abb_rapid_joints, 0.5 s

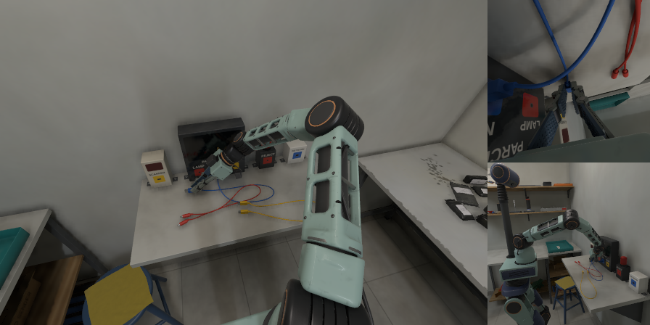R joints 33 65 45 89 9 38 -102, 594 165 36, 6 71 -70, -100 8 0, 12. Torso joints 398. Base. Camera 1 115 681, 72 -18 -67, -24 -97 0
MoveAbsJ [33.1,65.5,44.7,89.0,9.3,38.5,-102.0], vmax, fine, tool0;
g_MoveTo 11.8;
Set_torso [398.5];
Set_base [0.0,0.0,0.0];

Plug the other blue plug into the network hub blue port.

MoveAbsJ [38.7,54.0,46.7,99.7,10.4,32.4,-99.9], vmax, fine, tool0;
g_MoveTo 0.0;
Set_base [0.1,0.0,0.0];
